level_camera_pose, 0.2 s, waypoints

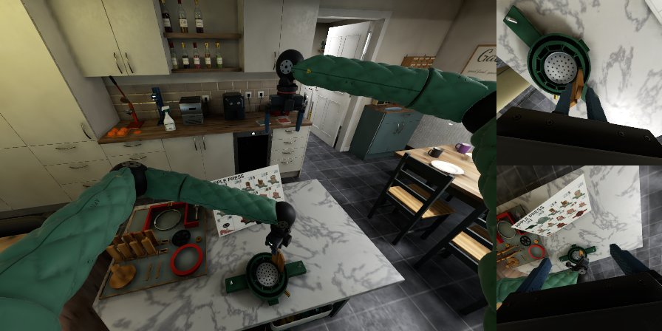R 131 252 622, 0 100 0, 99 0 10, 110. L 114 669 380, 0 100 0, 66 0 75, 26. Base. Camera 823, 0 56 83, 100 0 0
R533563405500600500599500510110 L529667345500600500566500575026 B500500500

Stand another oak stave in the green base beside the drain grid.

L523660346500600500573500569026
